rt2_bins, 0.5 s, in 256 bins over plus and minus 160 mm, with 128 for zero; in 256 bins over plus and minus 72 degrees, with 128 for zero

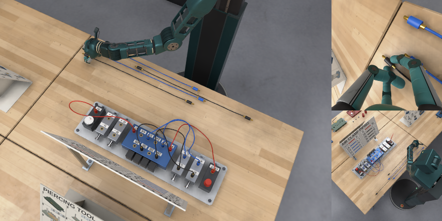R 338 -522 20, 1 -62 -79, -1 79 -62, 28, tips 0 29 106, 16 9 152, -17 10 152. Base. Camera 975 245 1233, -40 -19 -90, -46 89 2

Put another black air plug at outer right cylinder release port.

0 128 128 128 128 128 128 214 128 128 128 123 125 129 133 126 128 128 128 128
